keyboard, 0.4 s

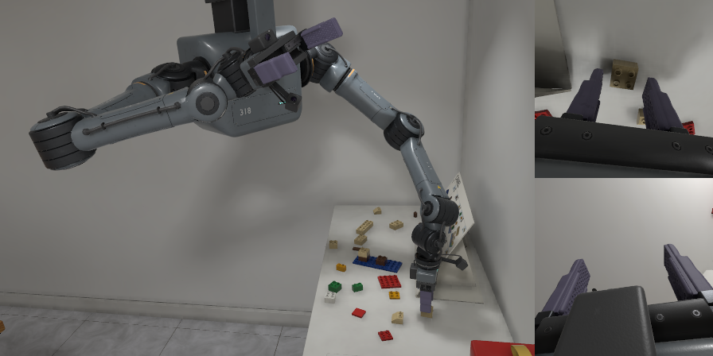R 58 40 656, 56 -23 -80, -71 36 -60, 94. L 383 805 1064, 0 100 -1, -42 -1 -91, 50. Base. Camera 848, -3 34 94, 100 10 0

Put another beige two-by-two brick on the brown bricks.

L> d2 f24 q1 x9
